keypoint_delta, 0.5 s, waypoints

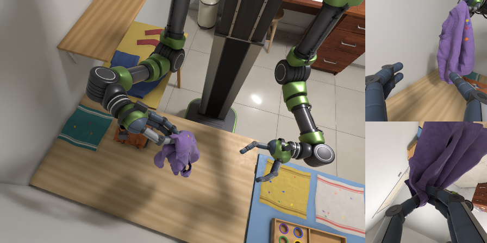R -22 487 167, 82 49 -28, -4 55 83, 0, tips 0 -8 146, 12 7 147, -12 7 148. L 259 670 127, -91 9 -41, -41 3 91, 92, tips 0 55 145, 12 -54 146, -12 -54 147. Base. Camera 1081, 1 91 40, 100 -1 0

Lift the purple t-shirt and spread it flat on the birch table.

R499500499503497503501502511t500525486i500481491m500480490 L496505491506512486506542509t500495500i500505500m500504500 B500500500
